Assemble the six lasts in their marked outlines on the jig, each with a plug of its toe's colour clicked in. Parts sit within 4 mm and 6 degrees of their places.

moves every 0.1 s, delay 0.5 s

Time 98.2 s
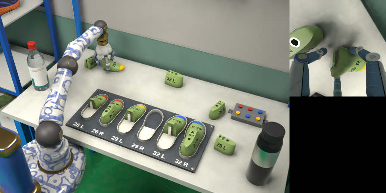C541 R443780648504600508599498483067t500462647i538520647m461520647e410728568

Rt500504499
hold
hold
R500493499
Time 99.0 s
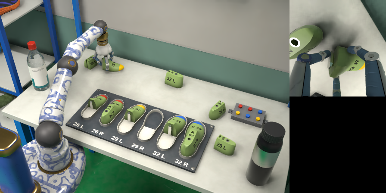C541 R443780648504600508599498483057t500471644i537515646m462516646e410728568

R522468456499487499500
R526481448499485499500
R528492444498483499500
R529498443498483499500
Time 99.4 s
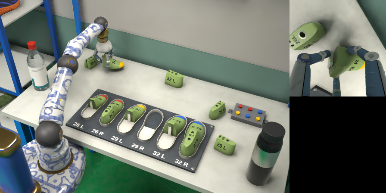C541 R444772645503600508599498487057t500471644i537515646m462516646e410725567

R529499443498483499500i477495494
R529500443498483499500e501476475
R530500443498482499500e504479475
R529500444498482499500m523494494e508481475
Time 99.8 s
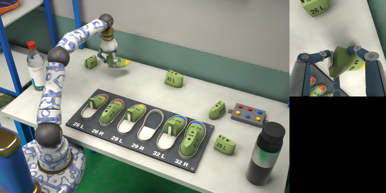C541 R454761626503600509600497506057t500471644i537515646m462516646e404708558

R530500443499483499500e510482474
R530500443499483499500
R530500443498483499500
R529499443498483499500
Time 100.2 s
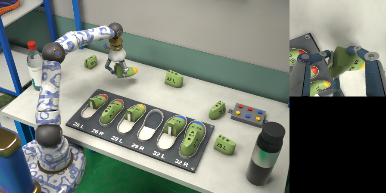C541 R465761606502600508596496528057t500471644i537515646m462516646e403695546

R529499444499483499500
R529499444499483499500
R530500444499482499500
R529500445499483499500
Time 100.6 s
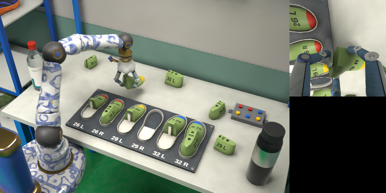C541 R479761579501600507584495554057t500471644i537515646m462516646e408688535

R528502446499483499500e518501491
R525508451499485499500e518504495
R522515459499487499500m523495494
R516517471499491499500
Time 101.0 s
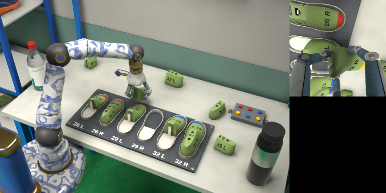C541 R491761555501600506568495573057t500471644i537515646m462516646e414684526

R510514482499494499500
R503508492
R501502498
Ri477496494
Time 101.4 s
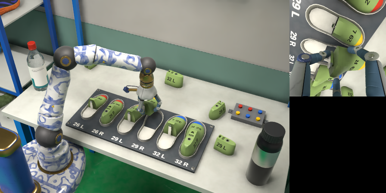C541 R502762536500600506551495586057t500471644i537515646m462516646e422684521

Rt500503499
R500501500
R500505500
R500511500
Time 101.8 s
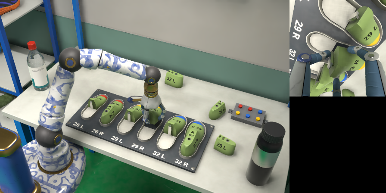C541 R507768527500600505542495591057t500471644i537515646m462516646e427685521

R501515500501500499500
R502515500
R501512500
R500508500i483494496m517494496
